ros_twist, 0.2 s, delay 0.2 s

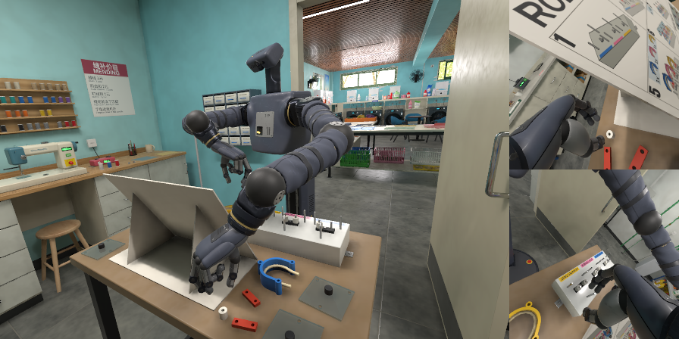R 435 199 197, 1 0 -100, -65 76 0, 34, tips 15 22 125, 24 72 126, 6 71 125, -10 40 66, -21 39 60. L 667 455 83, -1 0 -100, -87 49 1, 26, tips 15 -26 125, 24 -67 126, 6 -67 125, -10 -40 66, -22 -39 60. Base. Camera 848 825 415, -60 -76 -25, -77 63 -7

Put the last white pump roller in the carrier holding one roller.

right_twist: {linear: {x: 0.000, y: 0.000, z: 0.000}, angular: {x: 0.00, y: 0.00, z: 0.00}}
right_gripper: {position: 0.034}
right_thumb: {thumb_x: 0.000, thumb_y: 0.000, thumb_z: 0.000}
right_index: {index_x: 0.000, index_y: 0.000, index_z: 0.000}
right_middle: {middle_x: 0.000, middle_y: 0.000, middle_z: 0.000}
right_ring: {ring_x: 0.000, ring_y: 0.000, ring_z: 0.000}
right_little: {little_x: 0.000, little_y: 0.000, little_z: 0.000}
left_twist: {linear: {x: 0.000, y: 0.000, z: 0.000}, angular: {x: 0.00, y: 0.00, z: 0.00}}
left_gripper: {position: 0.026}
left_thumb: {thumb_x: 0.000, thumb_y: 0.000, thumb_z: 0.000}
left_index: {index_x: 0.000, index_y: 0.000, index_z: 0.000}
left_middle: {middle_x: 0.000, middle_y: 0.000, middle_z: 0.000}
left_ring: {ring_x: 0.000, ring_y: 0.000, ring_z: 0.000}
left_little: {little_x: 0.000, little_y: 0.000, little_z: 0.000}
cmd_vel: {linear: {x: 0.000, y: 0.000}, angular: {z: 0.00}}
